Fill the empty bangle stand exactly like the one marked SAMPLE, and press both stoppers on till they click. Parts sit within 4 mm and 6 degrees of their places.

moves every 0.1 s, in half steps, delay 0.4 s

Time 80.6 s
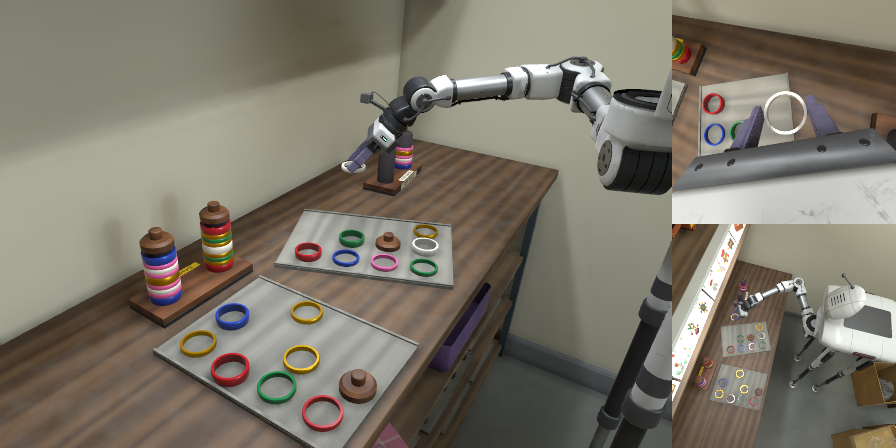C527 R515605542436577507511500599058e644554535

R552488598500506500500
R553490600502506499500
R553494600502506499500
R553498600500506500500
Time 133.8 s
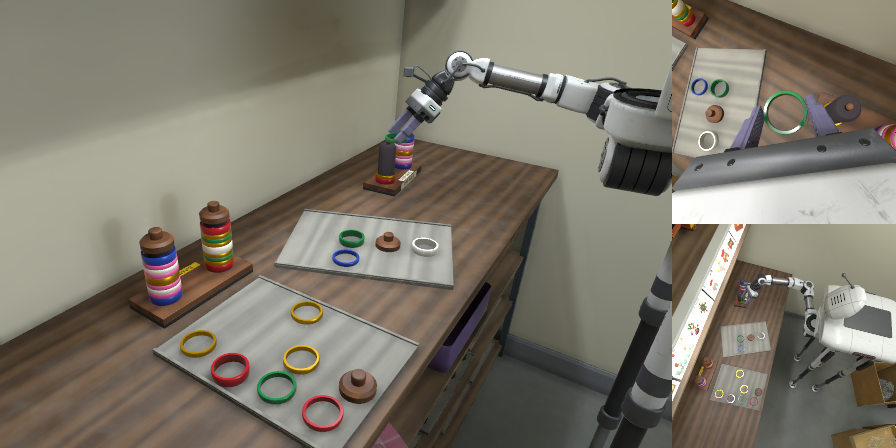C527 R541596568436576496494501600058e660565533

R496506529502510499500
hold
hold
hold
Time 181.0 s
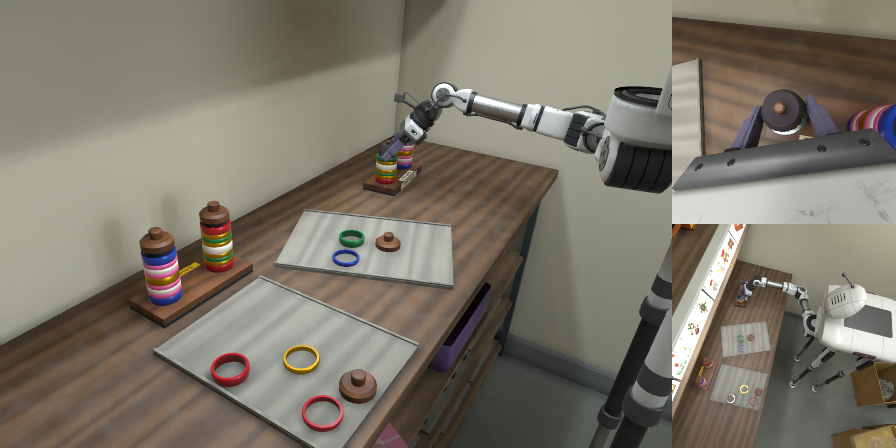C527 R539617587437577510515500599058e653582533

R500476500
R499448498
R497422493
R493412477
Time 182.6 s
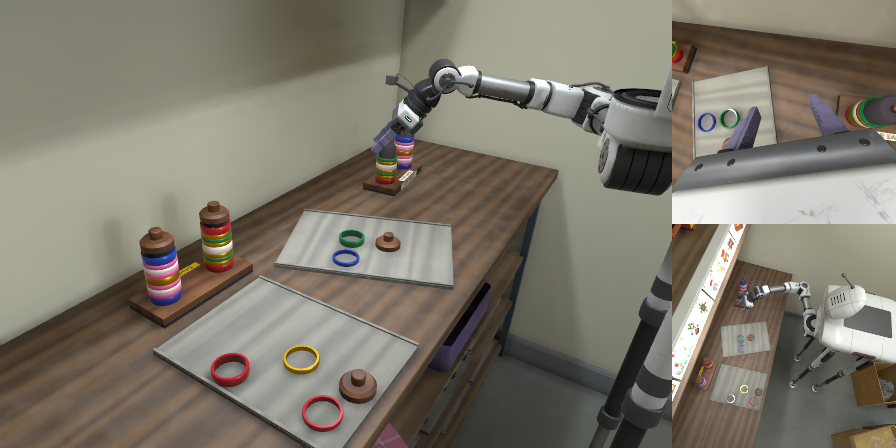C527 R526597542437577509515500599069e653567535

R472518397
R472520397
R472522397500498500500
R472524397
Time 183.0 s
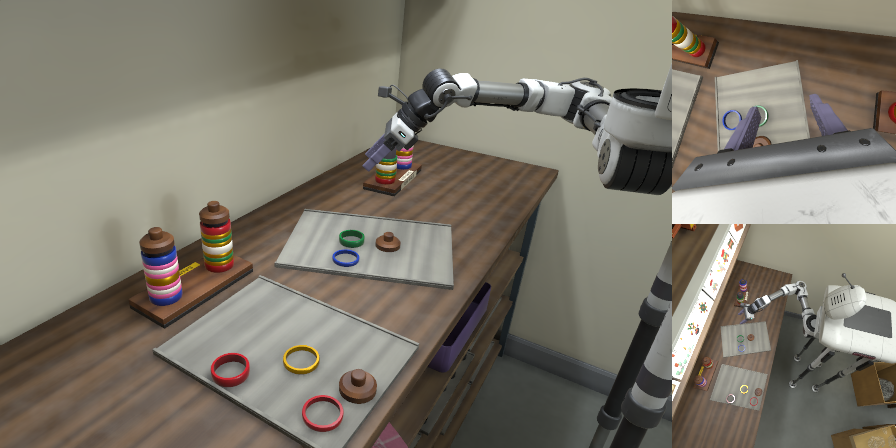C527 R520600522436577509514500599069e647565536

R470524398
R470524398
R472524397
R472524397500498500500
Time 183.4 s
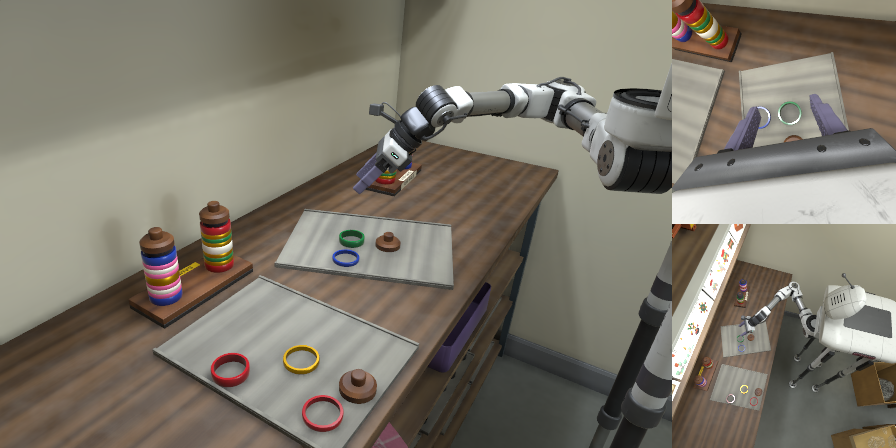C527 R514604500436577509514500599069e634565538

R472522399
R472524399
R470524398
R470524398
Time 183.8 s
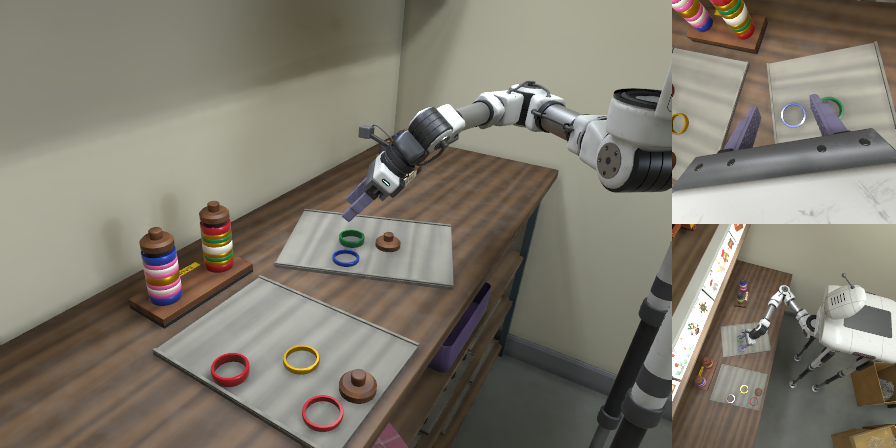C527 R508609478436577508513500599069e614567536

R472524397
R472522399500498500500
R472522399
R472524397
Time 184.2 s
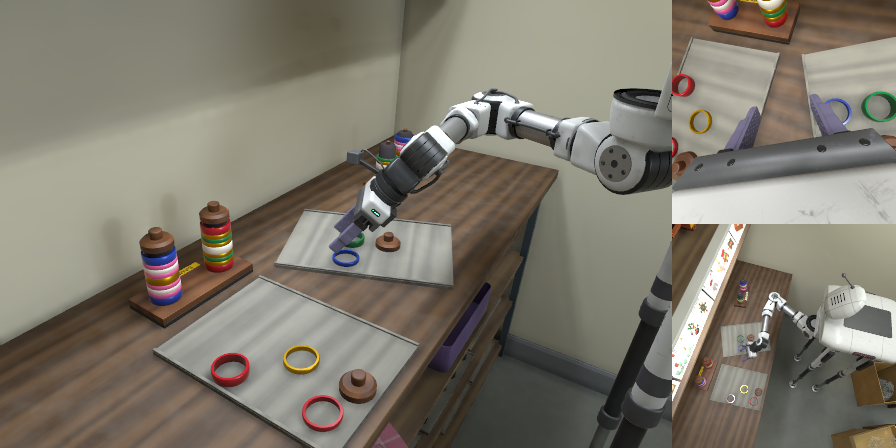C527 R501615453436577508513500599069e586571526

R472524397
R470524398501498502500e429510414
R473522401e437506415
R475520407
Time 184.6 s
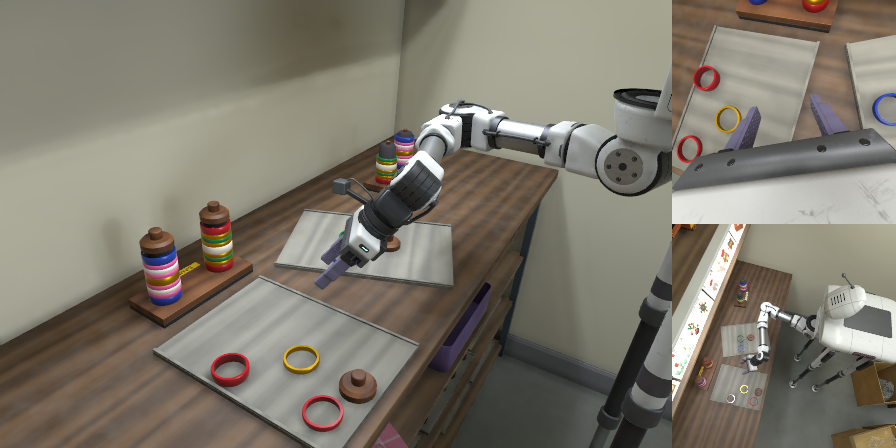C527 R495620431437577508512500599069e566575511

R481516428
R486512452
R491504478
hold
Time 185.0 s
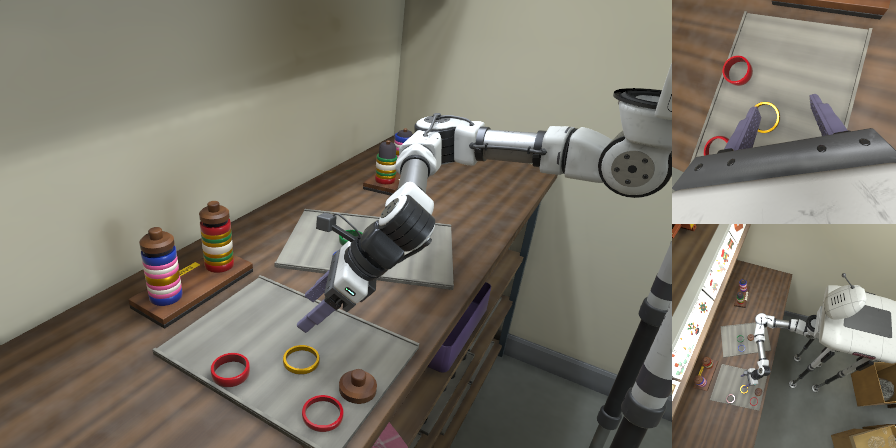C527 R489625410436577507511500599069e552577492

hold
hold
R500518500
R500536500
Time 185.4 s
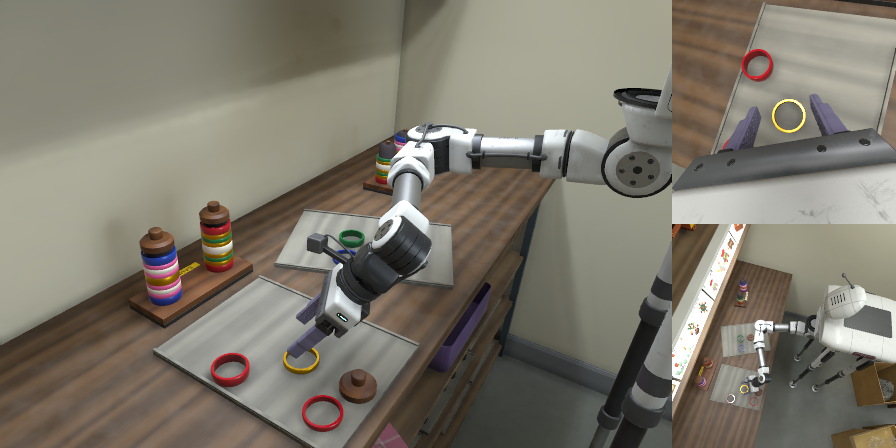C527 R487627403436577507511500599069e549578486

R500544500
R502542499
R502534499
R500526500
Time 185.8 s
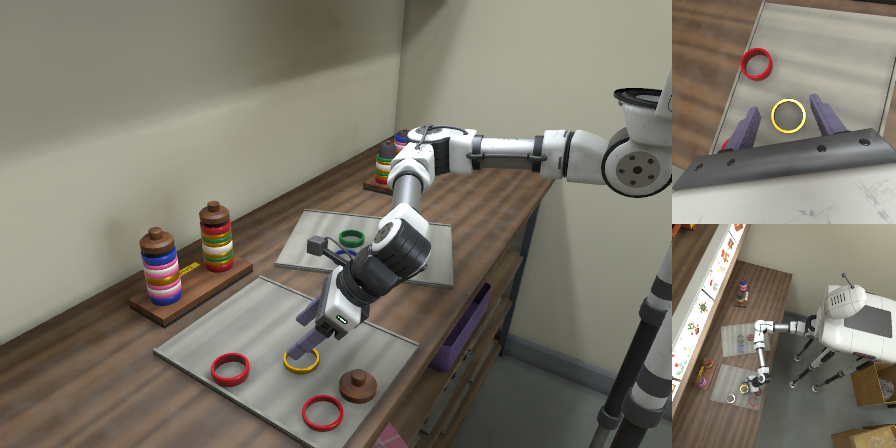C527 R487630403436576507511500599069e550580486

hold
hold
hold
R500500500500500500486
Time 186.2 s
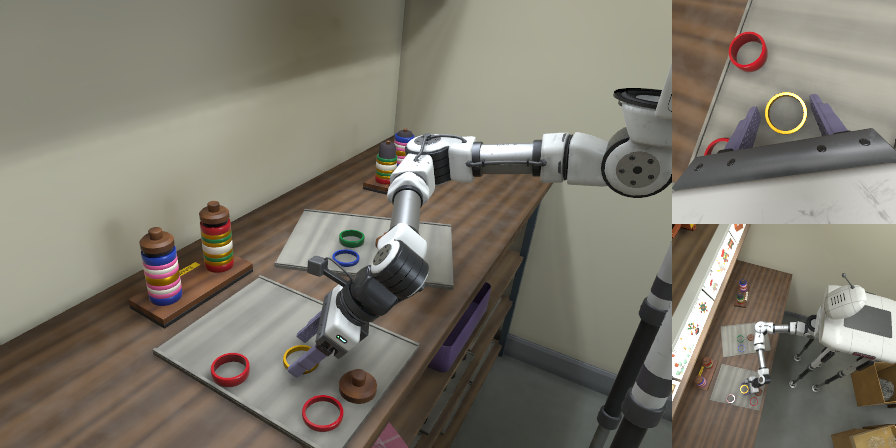C527 R487638403436576507511500599069e550584486

hold
hold
hold
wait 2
R500486500500500500495
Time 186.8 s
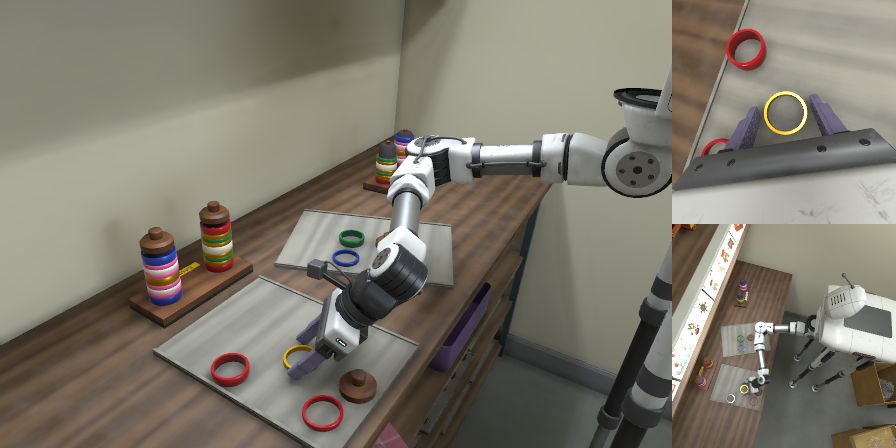C527 R487638403436576507511500599064e550584486

R500462500
R505442519
R515434550
R524442579
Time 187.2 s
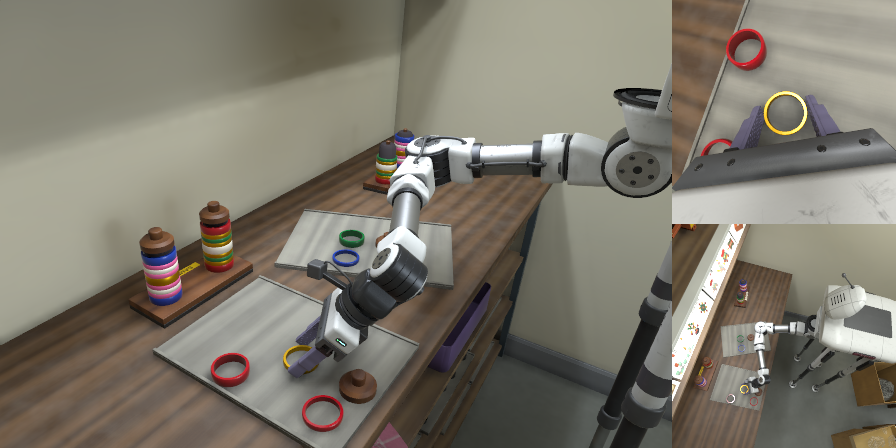C527 R487637403436576507511500599059e550584486

R527460594
R528472603e563478587
R529478604e571478586
R530478606499502498500e577480580
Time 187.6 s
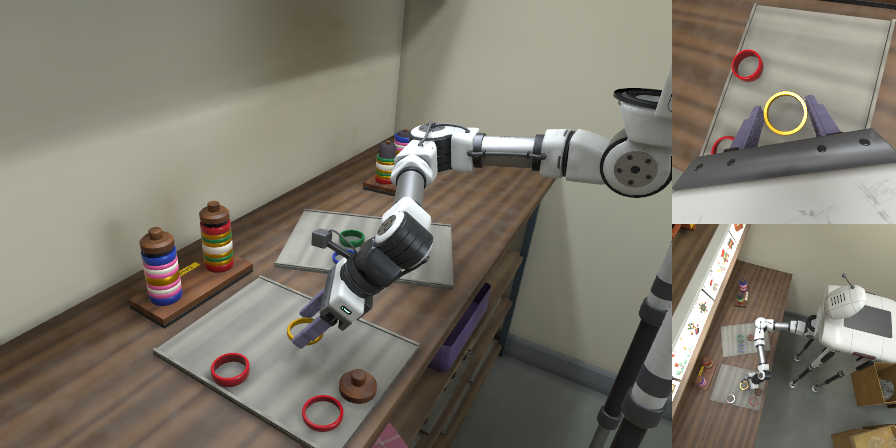C527 R489626410436576507511500599059e552579491

R529478604
R529478604500502500500
R529480604
R529478604
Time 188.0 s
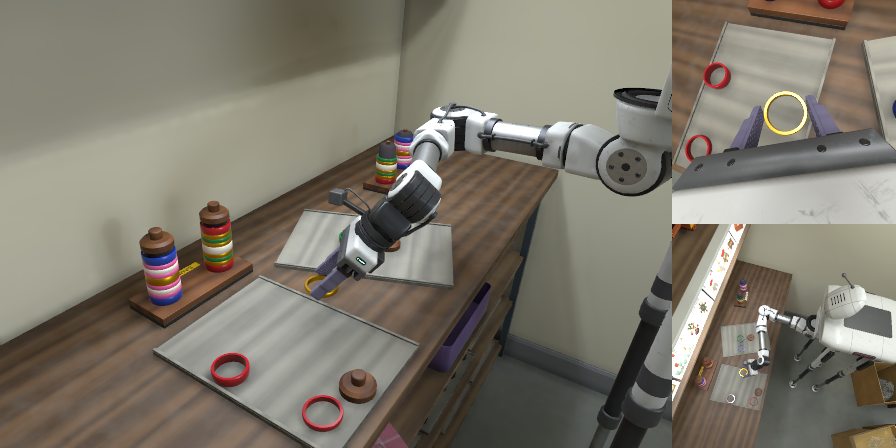C527 R495620432436576507511500599059e565574510

R529478604
R530478606
R532480606
R529478604500502500500
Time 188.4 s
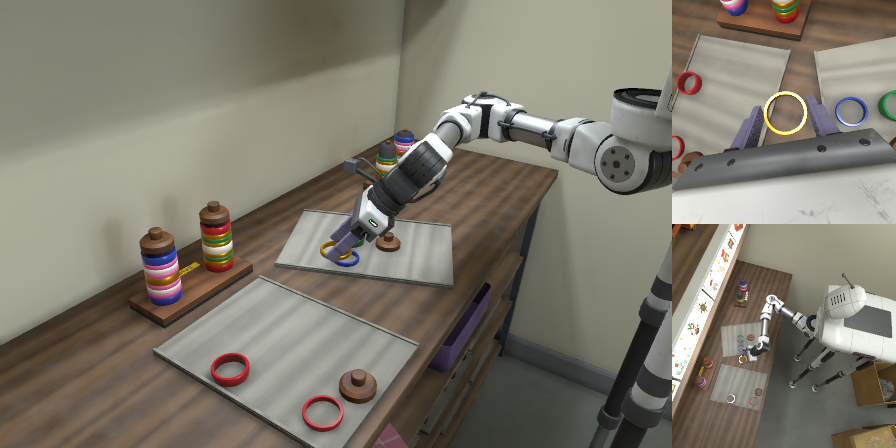C527 R502614458436576508512500599059e591571528

R529478604e601482519
R529480604
R529478604
R529478604500502500500
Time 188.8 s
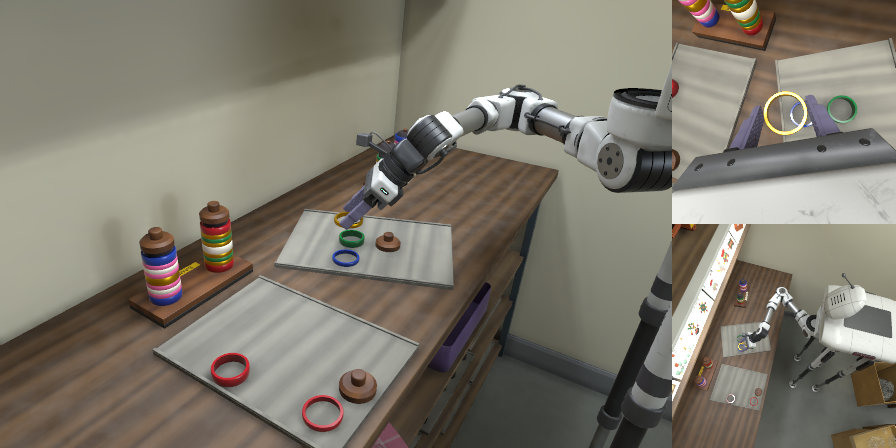C527 R509610481436576508513500599059e614569536

R530478606
R530478606
R530480606
R529482604
